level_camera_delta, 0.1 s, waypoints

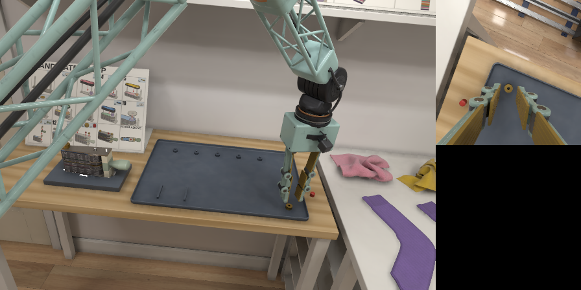R 262 578 722, 0 100 0, -98 0 -20, 34. Base. Camera 644, 4 52 86, 100 -8 0

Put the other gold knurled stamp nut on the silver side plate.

R500529499500501499500 B500500500
